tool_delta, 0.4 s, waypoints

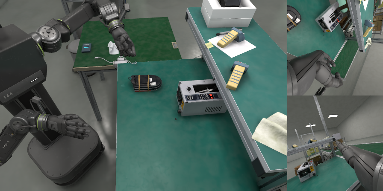R -236 579 377, 78 36 51, 62 -32 -72, 24, tips 47 87 63, 22 118 84, 4 128 86, -15 122 82, -33 101 74. L -59 406 547, 14 -15 -98, -48 -88 7, 10, tips 14 -22 91, 15 -55 92, 5 -36 62, -9 -34 55, -18 -33 50. Camera 785, -1 77 64, 100 2 0

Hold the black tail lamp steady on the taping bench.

R516447579524485466501t500500500i500502497m500500500r500500500l500502498 L549537543448521459498t500499500i500502500m500500501r501500500l500500500
